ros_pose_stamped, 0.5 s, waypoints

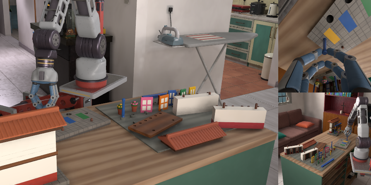R 402 -501 104, 9 -24 -97, 91 42 -2, 8, tips 18 -12 146, 18 13 146, -18 6 144, -18 -6 144. Base. Camera 1217 -1428 603, -39 86 -34, 90 43 5
pose: {position: {x: 0.4023, y: -0.5007, z: 0.1041}, orientation: {x: 0.531, y: 0.837, z: -0.078, w: 0.101}}
gripper: {position: 0.0084}
thumb: {thumb_x: 0.0184, thumb_y: -0.0118, thumb_z: 0.1462}
index: {index_x: 0.0184, index_y: 0.0126, index_z: 0.1462}
middle: {middle_x: -0.0184, middle_y: 0.0061, middle_z: 0.1439}
ring: {ring_x: -0.0184, ring_y: -0.0065, ring_z: 0.1439}
base: {forward: 0.0000, left: 0.0000, turn_left: 0.000}

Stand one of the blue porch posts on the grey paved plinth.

pose: {position: {x: 0.4022, y: -0.5005, z: 0.1056}, orientation: {x: 0.531, y: 0.837, z: -0.078, w: 0.101}}
gripper: {position: 0.0131}
thumb: {thumb_x: 0.0184, thumb_y: -0.0139, thumb_z: 0.1466}
index: {index_x: 0.0184, index_y: 0.0149, index_z: 0.1467}
middle: {middle_x: -0.0184, middle_y: 0.0094, middle_z: 0.1442}
ring: {ring_x: -0.0184, ring_y: -0.0097, ring_z: 0.1442}
base: {forward: -0.0001, left: 0.0000, turn_left: 0.000}
